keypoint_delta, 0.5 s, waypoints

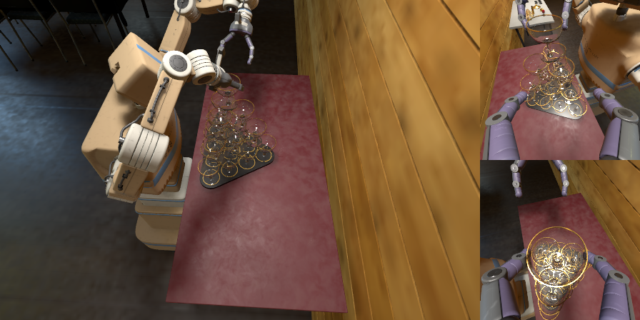R -41 565 687, 26 74 62, 92 0 -39, 82, tips 0 -54 146, 0 45 147. L -20 591 878, -23 62 -75, -95 0 30, 109, tips 0 63 146, 0 -62 147. Base. Camera 1009, 0 84 55, 100 0 0

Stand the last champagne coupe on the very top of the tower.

R499511501514500494487500506t500516500i500478497 L500500500495500501504500498t500500500 B500500500
